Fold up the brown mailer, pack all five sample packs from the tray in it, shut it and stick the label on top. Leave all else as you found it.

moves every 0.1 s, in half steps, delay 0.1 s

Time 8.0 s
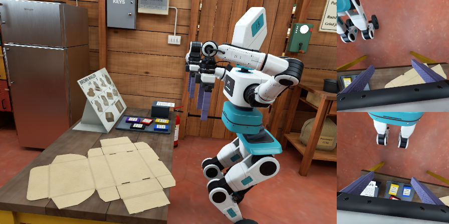C521 R539591578500600500500500400128e545553647 L543585482500600500501500400128e614531463

hold
R500496500 L500496500
R500486500e500484500 L500484500e500484500
R500470500e500470500 L500470500e500468500
R500458500e500460500 L500458500e500460500
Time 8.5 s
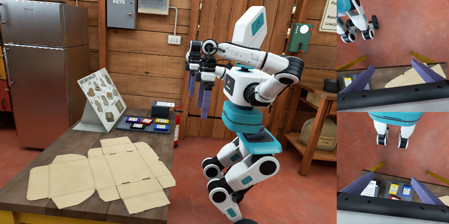C521 R539587578500600500500500400128e545549647 L542582482500600500501500400128e614528463

R500450500e502454498 L500450500e500456502
R500450500e502454498 L500450500e500456502
R500456500e500458500 L500458500e500458500
R500458500e500458500 L500460500e500458500
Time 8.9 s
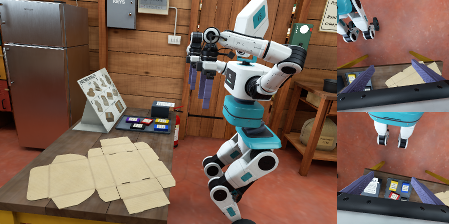C521 R539577578500600500500500400128e545540647 L543571482500600500501500400128e614518464

R500460500e500460500 L500460500e500458500
R500460500e500460500 L500458500e500460500
R500462500e500460500 L500460500e500460500
R500462500e500460500 L500462500e500460500
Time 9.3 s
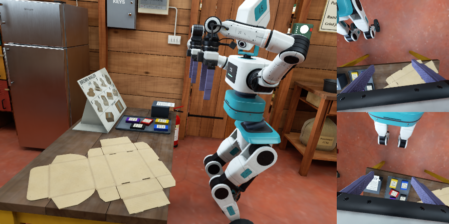C521 R540568578500600500500500400128e545530647 L543562482500600500501500400128e614509464

R500462500e500460502 L500462500e500460500
R500468500e498464502 L500468500e500464498
R500480500e498476502 L500482500e500474496
hold
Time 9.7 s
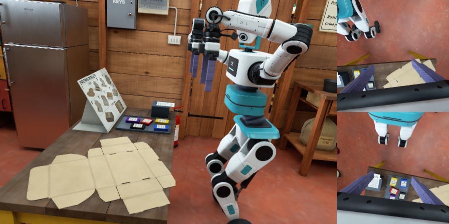C521 R540561578500600500500500400128e545523647 L543555482500600500501500400128e614501463

hold
hold
hold
hold
R500500500
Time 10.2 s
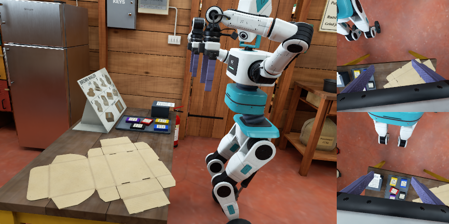C521 R540561578500600500500500400128e545523647 L543555482500600500501500400128e614501463

L502502498500498500500
L505506493500496500500
L508510485502494502500
L510514481502490502500
L513518477502486502500e522518488
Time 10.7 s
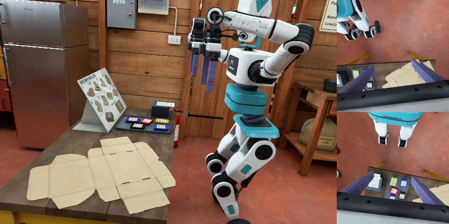C521 R539561578500600500500500400128e545523647 L544557479499600501505501400128e617505461

L515524476502486502500e524522487
L517532476504484502500e524532483
L517538478504484502500
L514544484506484503500
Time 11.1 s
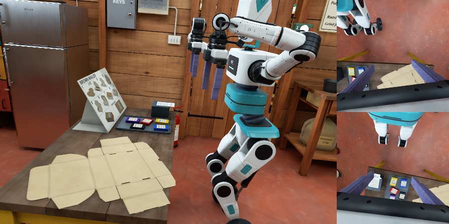C521 R540561578500600500500500400128e545523647 L547562475497600503515503401128e621509458

L511550491506484501500
L506554499506486501500e510552481
L503556508508488501500e506560481
L498558520508490503500e496564483
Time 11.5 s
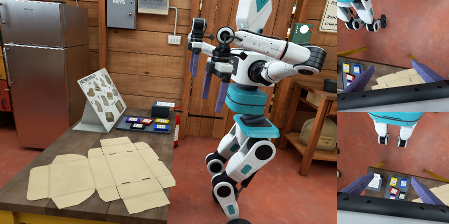C521 R540561578500600500500500400128e545523647 L549573473495600507526508404128e625521454

L490558533506494503500e490566485
L483556544506498503500e477566487
L475550553505500505500e469560490
L472542561503502504500e460552495
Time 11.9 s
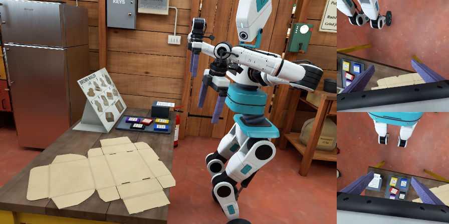C521 R540561578500600500500500400128e545523647 L546587481492599513531515406128e621538450

L470534569501506506500e452546498
Re500500498 L469530575499510508500e447538502
L469520575497510510500e443528505
L469510575495512511500e441518507
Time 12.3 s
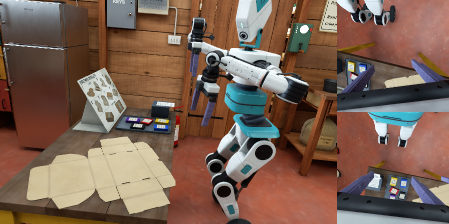C521 R539561578500600500500500400128e545523647 L541594494489598513526516405128e612546450

L473508573495512511500e440508511
L474502567493512511500e442500511
L478498562493514511500e446490514
L483494556492514513500e454486515
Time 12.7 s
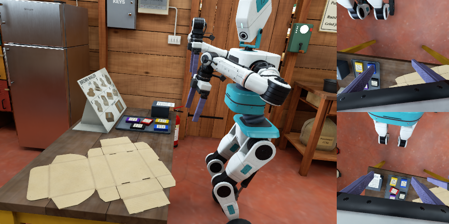C521 R540561578500600500500500400128e545524647 L534596512481598509515512402128e596547454

L486492549490512513500e456486515
L487494541490510513500e460484515
Re500498500 L490494535491508511500e468480514
L492492529493508509500e474480511
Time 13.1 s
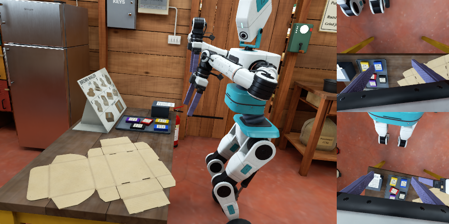C521 R539561578500600500500500400128e545523647 L531594522472596503505505400128e587544457

L495492522493506507500e479486510
L496496516495504505500e485484508
L497498510498504504500
L497498506498502504500
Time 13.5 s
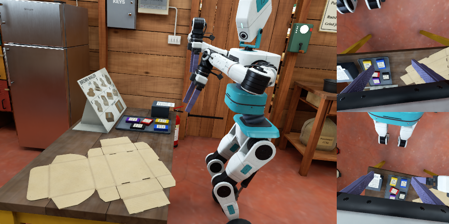C521 R539561578500600500500500400128e545523647 L530593527467594500501501400128e583541459

hold
hold
hold
R493520543499500506479e507484559 L500498500500500500468
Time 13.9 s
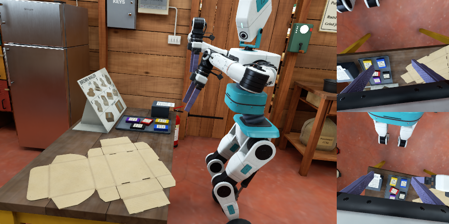C521 R540561578500600500500500400128e545523647 L529593527466594499501500400128e582540459

R485542589500500514460e520466615 L500498500500500500460
R483548609500500516460e533466631 L500498502500500500460
R483546607498500514460e534494619 L502500500500500500460
R484546603501500512500e531522610 L500502498500500500460
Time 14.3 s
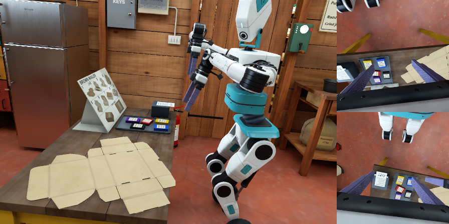C521 R537570597490599500500500400125e551518673 L529593527466594500501500400110e583540459

R483548605502500514460 L500500500500500500460
R483548605500500514460 L500500502500500500460
R484548603500500514460 L500500500500500500460
R483548605502502514460 L500500500500500500460
